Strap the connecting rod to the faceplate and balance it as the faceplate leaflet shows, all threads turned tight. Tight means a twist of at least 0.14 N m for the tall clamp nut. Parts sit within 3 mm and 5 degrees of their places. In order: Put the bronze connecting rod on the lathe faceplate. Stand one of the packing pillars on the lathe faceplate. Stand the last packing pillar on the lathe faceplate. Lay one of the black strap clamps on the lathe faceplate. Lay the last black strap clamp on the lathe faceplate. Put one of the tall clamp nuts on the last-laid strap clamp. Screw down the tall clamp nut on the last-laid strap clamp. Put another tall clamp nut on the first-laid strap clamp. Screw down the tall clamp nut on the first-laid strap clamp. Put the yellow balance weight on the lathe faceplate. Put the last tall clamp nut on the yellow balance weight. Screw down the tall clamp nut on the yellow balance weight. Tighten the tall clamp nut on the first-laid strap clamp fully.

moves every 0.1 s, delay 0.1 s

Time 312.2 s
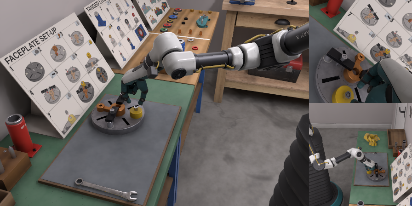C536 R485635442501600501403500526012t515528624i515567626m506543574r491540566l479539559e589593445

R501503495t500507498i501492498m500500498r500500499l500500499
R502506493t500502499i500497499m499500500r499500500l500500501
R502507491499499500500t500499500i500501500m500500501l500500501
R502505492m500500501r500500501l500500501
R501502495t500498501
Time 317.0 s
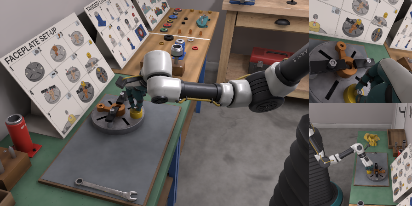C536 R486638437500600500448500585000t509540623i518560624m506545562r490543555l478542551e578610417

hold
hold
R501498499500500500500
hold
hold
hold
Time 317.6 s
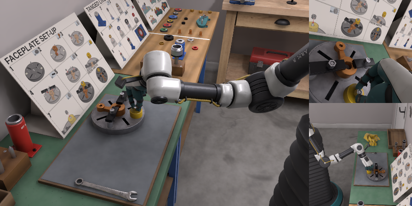C536 R486638437500600500448500585000t509540623i517560625m506545562r490543555l478542551e578610417

Rt514522491i502481493
Rt503504499i500497499
Rt500498500i500502500
Rt500496500i499504500
Rt502491500i499505500m500499502r500499502l500499501
Rt505489500i498507500m500499505
Rt505491501i498507501m500499506r500500505l501498505
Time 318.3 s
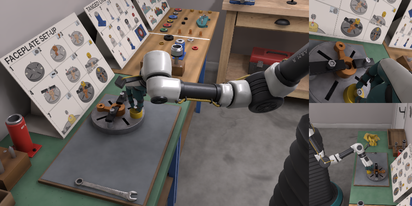C536 R487637437500600500448500586004t509536623i518565625m506545563r490542556l478542551e578610417

Rt503496501i497506501m500500506r500499504l501499503
Rt502500501i498505501m500500506r500499507l501499506
Rt501501500i499499500m500499505l500499504
R499495499i500493500r500499504l500499504
R498486498500501499500m500500502r500500502
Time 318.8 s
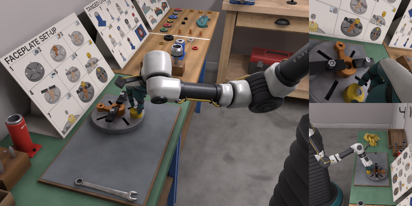C536 R487638437500600500449500586015t514528625i514573626m507544572r490541564l479540557e578610417

R494479497500496499500r500500501
R486477494500486500500
R480482491500476500500
R477488490500471500500
R476494490500470500500
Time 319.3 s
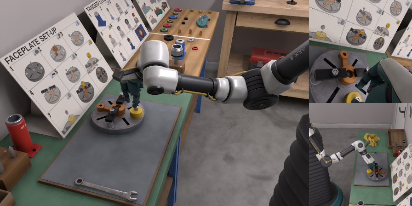C536 R482630436501600500436500577011t515528624i515566626m507544574r490540566l478539559e574608418

R476498490500471501500
R476501490500473501500
R479503490500477501500
R484502492500483501500
R492501495
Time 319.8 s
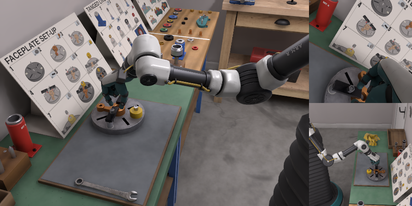C536 R470630431501600501408500538011t515528624i515566626m507544574r490540566l478539559e569604420

hold
R501499499500500500500
R501498499
hold
Rt500501500i500498499
R501503500
R501508500499499500500i500499500
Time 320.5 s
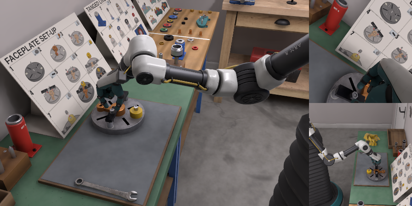C536 R468631430500600501406500534011t515529624i515565625m507544574r490540566l478539559e569604419

R502509500
R502506500
R501503499
hold
hold
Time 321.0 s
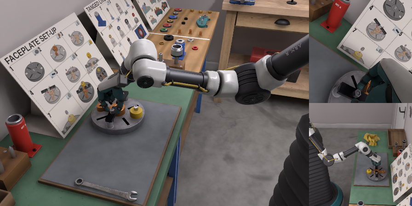C536 R468635431501600500406501533010t515529624i515565626m507544574r490540566l478539559e569605419

hold
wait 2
R501497500
hold
R502497499
hold
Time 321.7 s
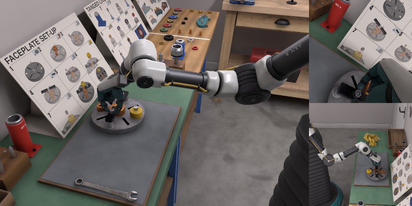C536 R468634431500600500406500533010t515529624i515565626m507544574r490540566l478539559e569604419

hold
hold
R501499500500498500500t501504500i501494500
hold
R501499500501498501500t500504500i501493500
Rt500504500i500499499
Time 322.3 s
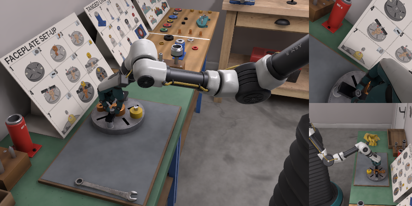C536 R468634431500600500405500531005t515532624i516561626m507544574r490540566l478539559e570604420

Rt500504500i500499499
R502498499500501500500t500504500
R502498499500506500500t501511496i502485495m500500499r500500499l500500499
R501498499500511500500t502523490i505472488m500500497r500500497l501500498
R501498498500516500500t504532483i508463480l501501497
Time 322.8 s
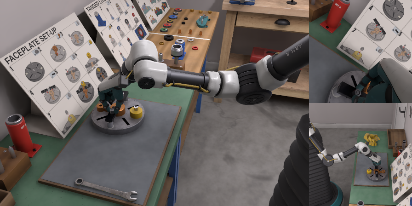C536 R468635431500600500407500537000t515536624i516559625m507544573r490540565l479539558e570605418

R501498498500518500500m500500497r500500497
R502498498500518500500i507466481m500500497r500500497l501500498
R502498499500516500500m500500497r500500497l500500498
R502498499500515499500t508532484m500500497r500500497l500500498
R502498499500513499500
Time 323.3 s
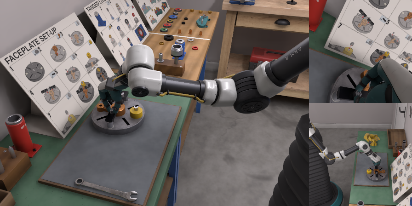C536 R468635430499600500420499561000t511537623i516558625m507544568r490540560l479540555e566607411

R502498499500512499500m500500497r500501497l500501498
R503498499500511500500
R503498499500508500500t511532484i506467482m500500497l500501498
Rt512532484m500500497r499501498l500501498
hold
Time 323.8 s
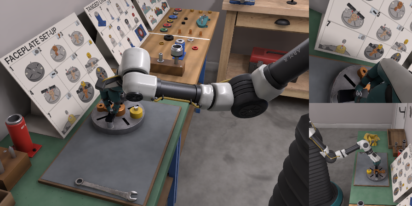C536 R468635430499600500430500571000t510537623i517557625m507544564r490541557l478541552e564607408

hold
R502498499500503499500t513532484m500501499r500501499
R502498499500506499500
R503498499500508499500t514532483
R503498499500507500500
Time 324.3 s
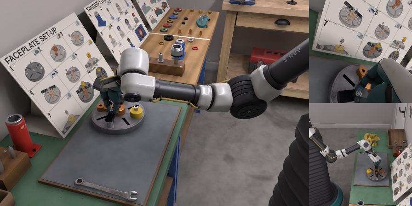C536 R468634430500600500433500575000t510537623i517557625m507545562r490543556l478542551e563607407

R503498499501505500500
Rt516532483
R503498499500501499500
hold
hold
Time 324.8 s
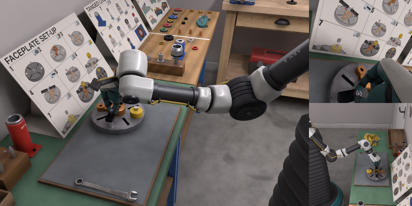C536 R468634430499600500437500578000t510537623i517557625m507545562r490543556l478542551e562606405

hold
R502498499500503500500t517533482
R502498499500506500500
R502498499500508499500
R502498499500508499500
Rt518533482i506468482
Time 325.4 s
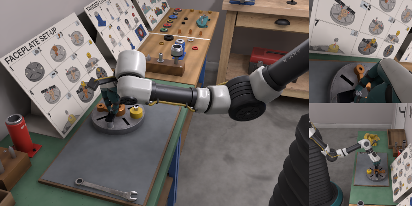C536 R468634430499600500444500583000t511537623i517557625m507545562r490543556l478542551e561606403

hold
hold
Rt510518493i502482493
Rt499500500i501500500
Rt500498500i501502500
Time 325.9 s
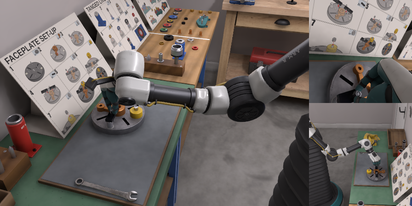C536 R468634430499600500445499584001t511536623i516558625m507545562r490543556l478542551e560606403

Rt500497500i501504500
Rt502489500i500510500m500499503r500499502l500499501
Rt503478500i499523499m500499506r500498506l501497503
Rt503472501i498532499r500499505l501498505
Ri499520499m499500506r500499503
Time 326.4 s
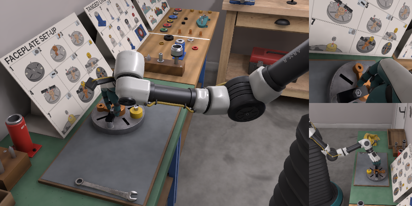C536 R468634430500600500446500584033t513515624i516582625m507544568r490541560l479539554e560606403

Rt502489500i499507500m499500506r500500502l500500502
Rr500500502l500500502
Rm500500503r500500502
Rr500500502l500500502
Rr500500502l500500502
Rr500500502
Rr500500502l501500502
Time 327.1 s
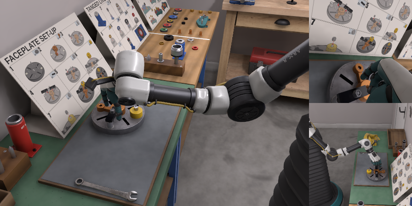C536 R468634430500600500445500584048t515504624i515589625m506544574r490541564l478539558e560606403

hold
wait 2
R502493499
R502485500
R505474502499503502500
R510464506497506505500
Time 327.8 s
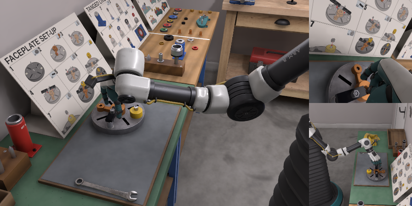C536 R468632431500600500446500584048t515504624i515589625m506544574r490541566l479539560e560606403

R517461511495511509500
R523463515494516512500
R526470517493519515500
R527475518494520516500
R527480518495520517500
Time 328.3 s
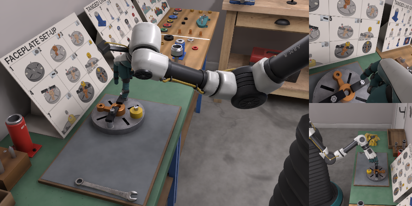C536 R478615437478597494469499595048t515504624i515589625m506544574r490541566l479539560e569604419

R528483517496520517500
R529484517497520518500
R529485518498520517500
R529485518499519517500
R528486517500517515500
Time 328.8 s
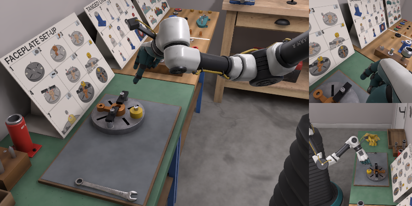C536 R490608447450587501502499600048t515504624i515589625m506544574r490541566l479539560e586598439

R524487515500514512500
R519489512501511509500
R512492507501507506500
R506496502
hold
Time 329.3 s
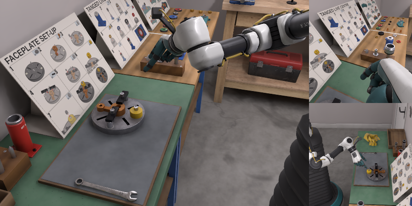C536 R498603453439578511517499598048t515504624i515589625m506544574r490541566l479539560e594577456

hold
hold
hold
hold
hold
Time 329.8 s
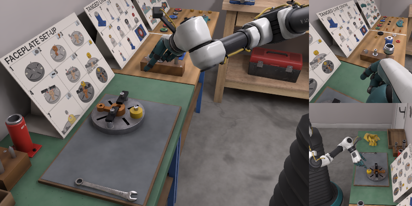C536 R498603453439579511517500598048t515504624i515589625m506544574r490541566l479539560e594576457

hold
hold
hold
hold
hold
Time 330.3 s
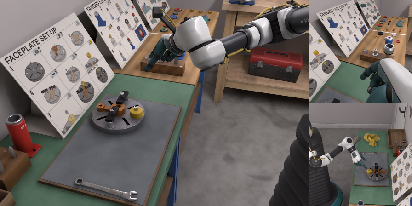C536 R498603453439579511517500598048t515504624i515589625m506544574r490541566l479539560e594576457

done
